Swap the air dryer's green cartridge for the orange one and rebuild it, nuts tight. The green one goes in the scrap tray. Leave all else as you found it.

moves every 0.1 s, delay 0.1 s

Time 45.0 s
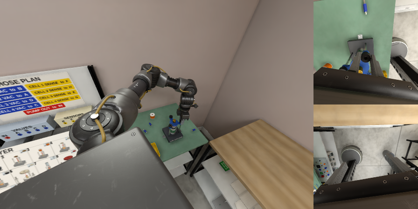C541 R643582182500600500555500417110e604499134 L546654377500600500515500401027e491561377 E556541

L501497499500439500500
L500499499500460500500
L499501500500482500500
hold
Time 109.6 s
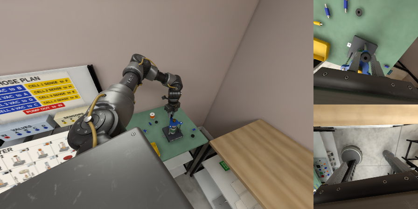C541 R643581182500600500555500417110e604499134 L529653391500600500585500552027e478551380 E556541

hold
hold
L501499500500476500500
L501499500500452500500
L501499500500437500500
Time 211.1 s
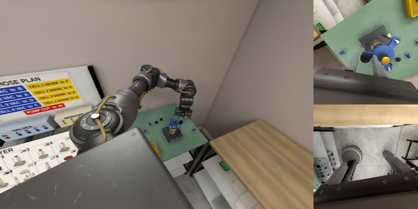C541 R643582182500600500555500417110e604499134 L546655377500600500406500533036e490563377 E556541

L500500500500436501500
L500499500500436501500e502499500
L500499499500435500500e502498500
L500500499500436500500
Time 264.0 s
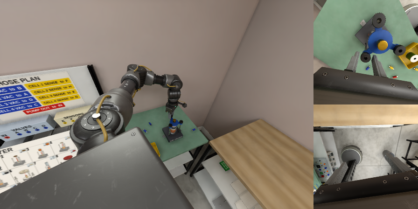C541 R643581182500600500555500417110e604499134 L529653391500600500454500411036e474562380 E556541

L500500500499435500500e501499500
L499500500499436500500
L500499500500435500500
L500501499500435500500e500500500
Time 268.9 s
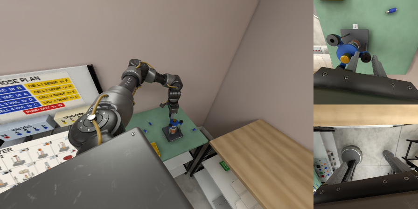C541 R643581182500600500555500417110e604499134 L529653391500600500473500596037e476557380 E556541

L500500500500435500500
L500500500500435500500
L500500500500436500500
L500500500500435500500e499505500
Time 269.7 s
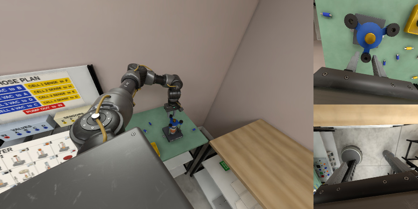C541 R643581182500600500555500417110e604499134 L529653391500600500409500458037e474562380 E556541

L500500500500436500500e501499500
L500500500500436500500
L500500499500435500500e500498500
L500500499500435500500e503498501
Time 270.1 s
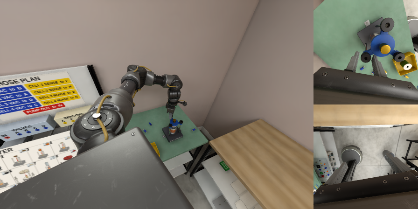C541 R643582182500600500555500417110e604499134 L529654391500600500474500403037e474563380 E556541

L500499500500436500500
L500499500500435500500
L499500500499435500500e500499500
L499501500499439500463
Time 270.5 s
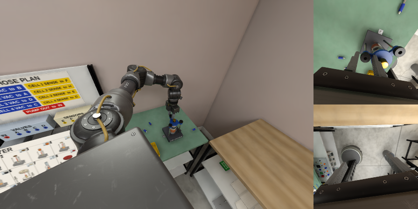C541 R643581182500600500555500417110e604499134 L529653391500600500557500418037e473563380 E556541

L501500500500459500500
hold
hold
L500499500500504500500
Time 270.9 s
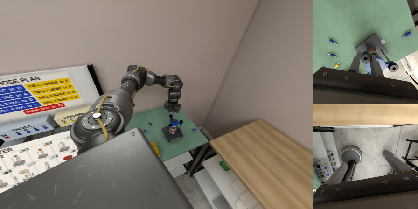C541 R643581182500600500555500417110e604499134 L529654391500600500588500453027e474563380 E556541

L500499500500524500500
L500499500500547500500e503493501
L500500500500562500500
L500500500500564500500
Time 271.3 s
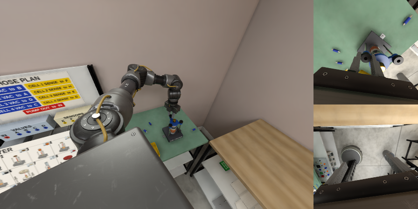C541 R643581182500600500555500417110e604499134 L529654391500600500563500422027e474562380 E556541

L501500500500565500500e503492500
L501500500500565500500
L501499500500565500500
L501499500500564500500
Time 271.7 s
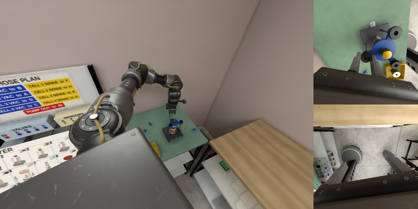C541 R643581182500600500555500417110e604499134 L529654391500600500481500402027e475559380 E556541

L501499499500565500500e503490500
L500499499500564500500
L500499499500564500500
L500499499500564500500
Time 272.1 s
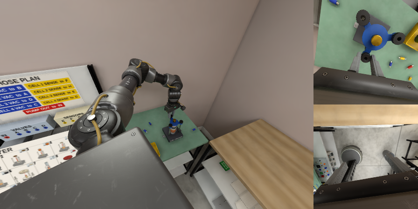C541 R643581182500600500555500417110e604499134 L529654391500600500413500451027e476556380 E556541

L500499499500565500500e503491500
L500500499500565500500
L500500499500565500500
L500500499500564500500
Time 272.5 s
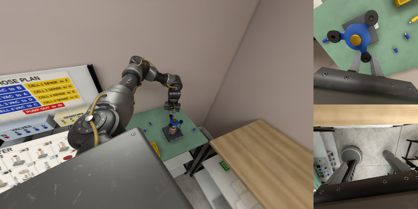C541 R643581182500600500555500417110e604499134 L529654391500600500407500536027e477553380 E556541

L500500499500564500500
L500500499500565500500
L500500499500565500500e500501500
L500500499500565500500
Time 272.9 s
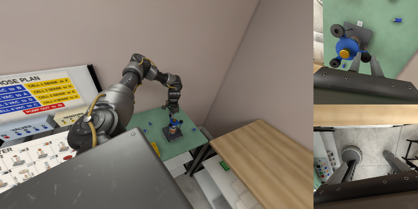C541 R643581182500600500555500417110e604499134 L529654391500600500457500590027e478551380 E556541

L500500499500565500500e499504500
L500500500500564500500
L500500500500564500500
L500499500500561500510
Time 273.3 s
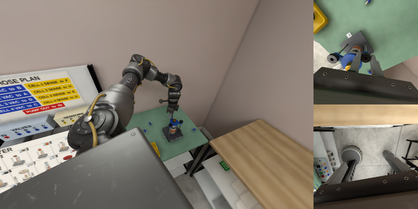C541 R643581182500600500555500417110e604499134 L529654391500600500550500586027e478552380 E556541

L500499500500541500500
L500499500500518500500
hold
hold
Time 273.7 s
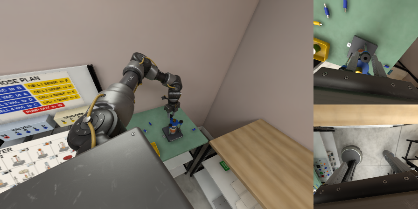C541 R643581182500600500555500417110e604499134 L529653391500600500584500554037e479550380 E556541

hold
L500500500500476500500
L500500500500452500500
L500501500500437500500
L500500500500435500500
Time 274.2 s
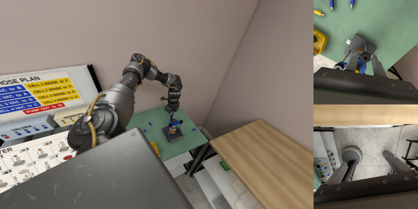C541 R643581182500600500555500417110e604499134 L529653391500600500565500576037e478551380 E556541

L500500500500435500500
L499500500500436500500
L499500500500435500500e497506501
L500500500500436500500
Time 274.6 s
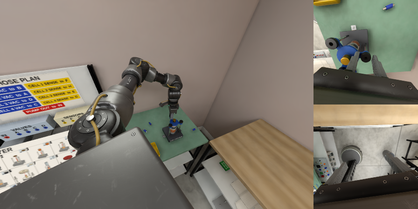C541 R643581182500600500555500417110e604499134 L529654391500600500484500599037e476555380 E556541

L500500500500435500500
L500500500500435500500
L500500500500436500500
L500500500500435500500e499506500
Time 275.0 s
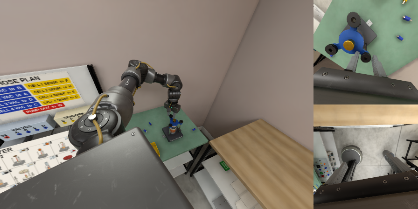C541 R643581182500600500555500417110e604499134 L529654391500600500414500551037e475558380 E556541

L499500499500435501500
L500499500500436500500
L500500499500436500500
L500500500500436500500
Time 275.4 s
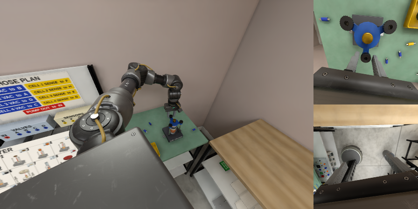C541 R643581182500600500555500417110e604499134 L529654391500600500405500467037e474561380 E556541

L500500500500435500500e501504500
L500500500500436500500
L501500500500436500500e502499500
L500500500500436500500
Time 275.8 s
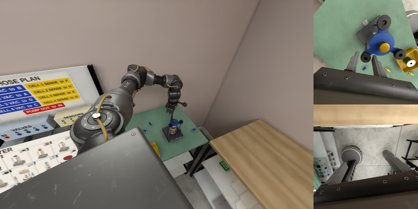C541 R643581182500600500555500417110e604499134 L529654391500600500464500407037e474563380 E556541

L500500500500435500500e500501500
L499500500500435500500e499498500
L500500500500436500500
L500499500500440500463
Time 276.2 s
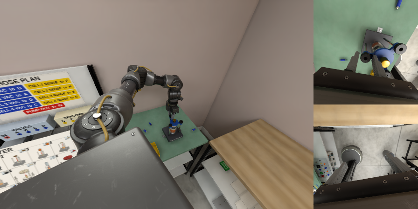C541 R643581182500600500555500417110e604499134 L529654391500600500548500412037e474563380 E556541

L500500499500460500500
L500500500
hold
L500500499500504499500e500496501
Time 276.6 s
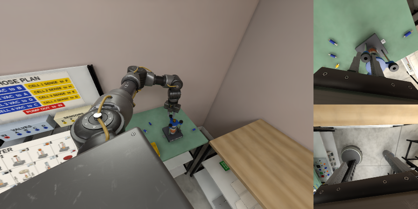C541 R643581182500600500555500417110e604499134 L529654391500600500588501453027e474564380 E556541

L500500499500524500500
L500500499499547500500
L500500499499561500500
L500500499499565500500
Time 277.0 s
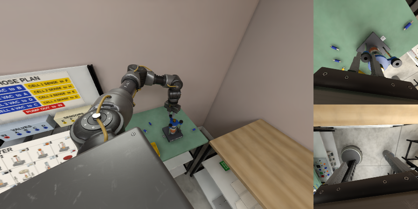C541 R643581182500600500555500417110e604499134 L529654391500600500571500429027e474563380 E556541

L500500499500564500500e503492501
L500500499500564500500
L500500500499565500500
L500500500499565500500
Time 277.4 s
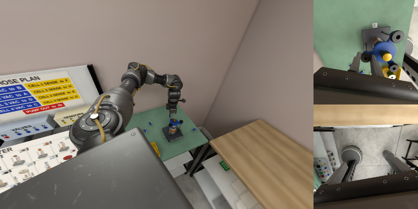C541 R643581182500600500555500417110e604499134 L529653391500600500492500400027e475560380 E556541

L500500500500565500500e503490500
L500500500500565500500
L500500500500564500500
L500500500500564500500
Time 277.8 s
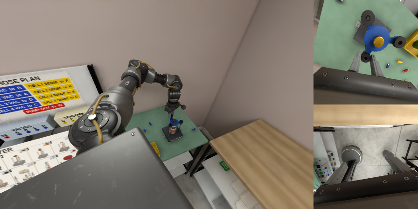C541 R643581182500600500555500417110e604499134 L529654391500600500418500442027e475557380 E556541

L500500500500564500500
L500500500500565500500e505490500
L500500500500565500500
L500500500500564500500
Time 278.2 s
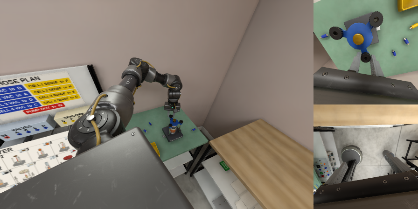C541 R643582182500600500555500417110e604499134 L529654391500600500403500525027e476555380 E556541

L500500500500564500500
L500500500500565500500e501498500
L500500500500565500500
L500500500500565500500e500502500
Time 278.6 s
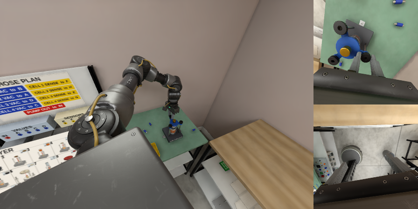C541 R643582182500600500555500417110e604499134 L529655391500600500456500590027e478553380 E556541

L500500500500564500500
L500500500500565500500e500502500
L500500500500564500500
L501500499500561500510
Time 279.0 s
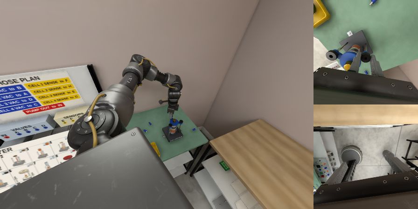C541 R643581182500600500555500417110e604499134 L529654391500600500541500591027e478552380 E556541

L500500499500541500509
hold
L500500500
L500500500500500500500
